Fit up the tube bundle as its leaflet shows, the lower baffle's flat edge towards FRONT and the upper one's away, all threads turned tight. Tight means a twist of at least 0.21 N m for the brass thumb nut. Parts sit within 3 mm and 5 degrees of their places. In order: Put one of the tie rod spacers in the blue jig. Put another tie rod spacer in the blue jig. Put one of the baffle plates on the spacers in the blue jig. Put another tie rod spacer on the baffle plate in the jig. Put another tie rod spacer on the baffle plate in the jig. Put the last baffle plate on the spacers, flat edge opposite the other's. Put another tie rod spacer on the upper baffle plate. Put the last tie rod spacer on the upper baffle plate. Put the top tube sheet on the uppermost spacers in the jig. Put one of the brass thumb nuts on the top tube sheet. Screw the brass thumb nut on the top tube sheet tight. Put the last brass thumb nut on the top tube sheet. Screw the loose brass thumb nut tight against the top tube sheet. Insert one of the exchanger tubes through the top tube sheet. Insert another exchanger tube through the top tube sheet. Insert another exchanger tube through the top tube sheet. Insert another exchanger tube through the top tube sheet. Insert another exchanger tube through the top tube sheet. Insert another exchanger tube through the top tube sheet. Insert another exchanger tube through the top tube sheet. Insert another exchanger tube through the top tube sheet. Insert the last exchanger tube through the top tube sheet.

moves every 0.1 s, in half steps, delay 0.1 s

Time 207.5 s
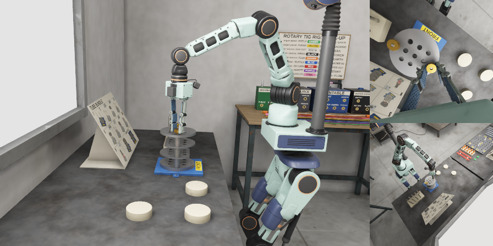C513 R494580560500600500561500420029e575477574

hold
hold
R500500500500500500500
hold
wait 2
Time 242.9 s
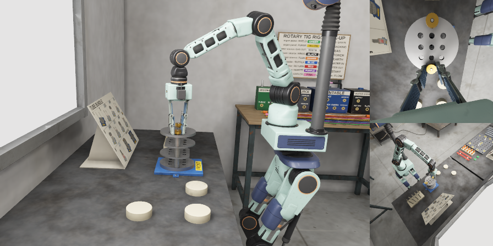C513 R494582560501600501596499526029e572476582

hold
hold
R502500500500520500500
R502500500500538500500
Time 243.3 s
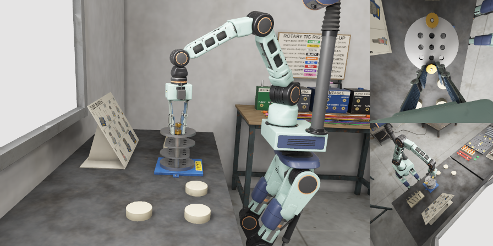C513 R494582560500600501598499521029e572476582

R502500500500544500500
R502500500500542500500
R500500500500528500500
hold
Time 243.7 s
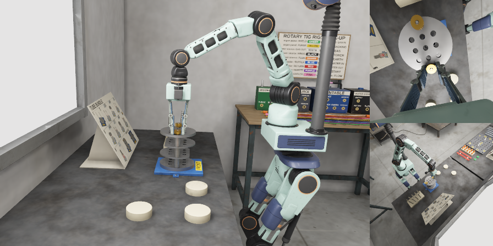C513 R494582560500600500600500494029e573476580

hold
R500498500500516500500
R500498500500530498500
R500498500500534500500
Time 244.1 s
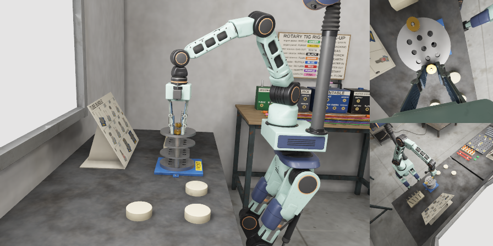C513 R494582560501600500599499483028e573476579

R500500500500532500500
R500500500500524500500
hold
hold
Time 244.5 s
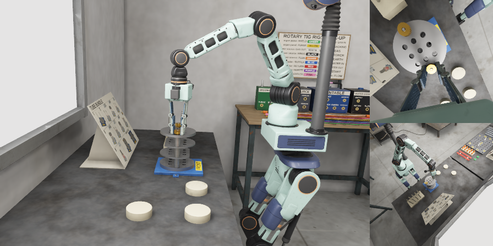C513 R494582560500600500595500469028e573476578

R500498500500502500518
hold
hold
hold
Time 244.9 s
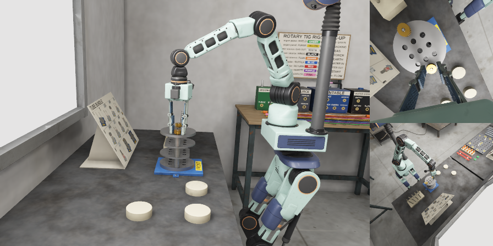C513 R494582560500600500595500468046e573476578

R500496500
R500478502
R501458510
R502458540
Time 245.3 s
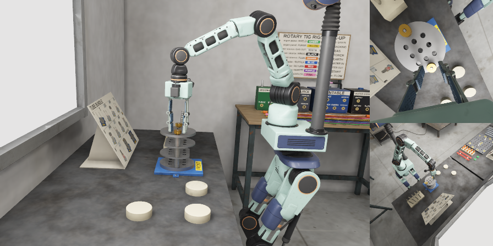C513 R494577561500600500595500468046e575475580

R504470574500498500500
R505486596
R506498604500498500500
R504504604500496500500
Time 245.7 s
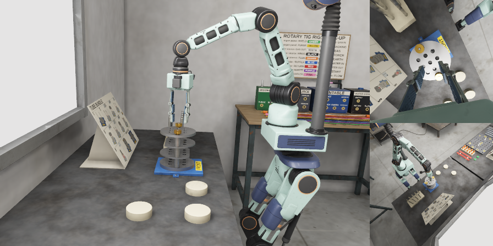C513 R495573580500600500595500469046e577470588

R504504606
R506502606
R506504606502498500500
R504504604502496500500
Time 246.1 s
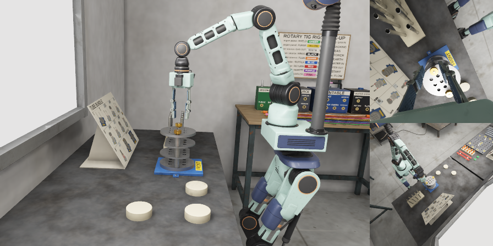C513 R496574603500600500596500471046e577468596

R503502602
R505502598500498500500
R506504588500498500500
R503506562
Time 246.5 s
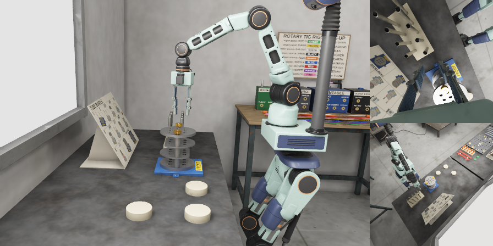C513 R497574624500600499596500473046e575468603

R500508538
R500510518
R501508506
hold
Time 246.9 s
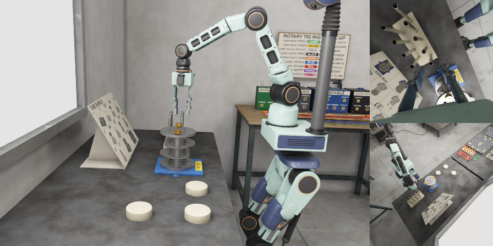C513 R497576630500600500596499473046e573469604

R500502498
hold
hold
R500514502500500500476
R500526504
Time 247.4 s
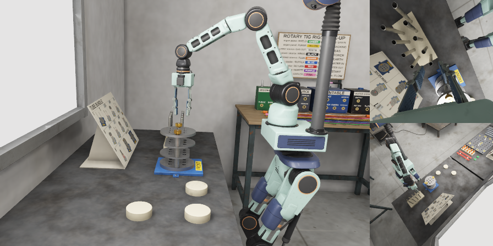C513 R497577629500600500596500473046e573469604

R500528502
R500520500
R500512500
R500508500
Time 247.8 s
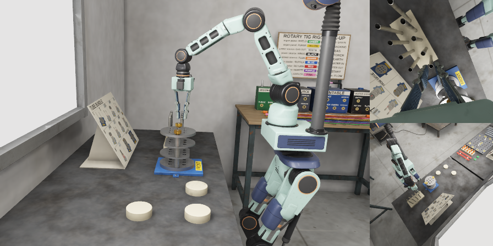C513 R497582630501600500596499473022e571470604

hold
hold
hold
R500500502500500500478
hold
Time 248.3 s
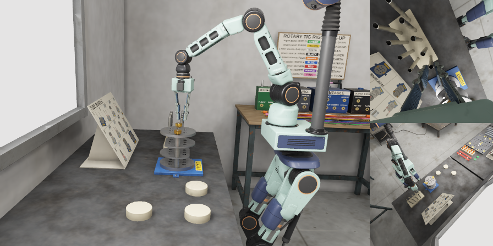C513 R497583630500600500596500473022e571470604

R500500500
hold
hold
hold
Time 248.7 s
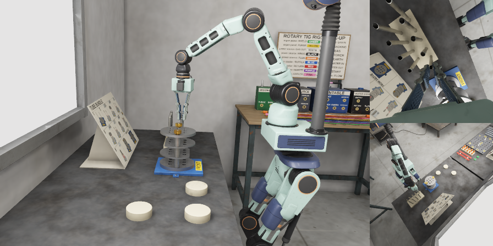C513 R497583630500600500596500473013e571470604

R500486500
R500464500
R500434500
R500410498
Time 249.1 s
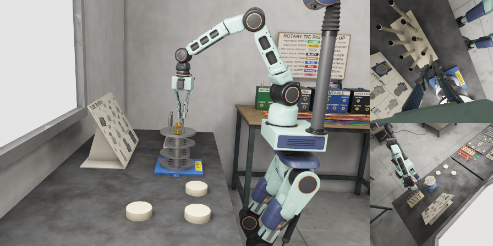C513 R497578630500600500596500473013e574468604

R501400488500498500500
R499400474500496500500
R497410452500494500500
R494422430500488498500
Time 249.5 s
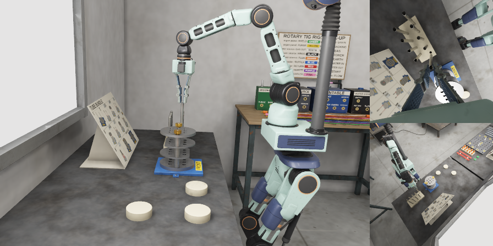C513 R497556626500600500597501475013e582464605

R495432416500484498500e512498479
R494440410500484498500
R494442408500486500500
R494444410500486500500
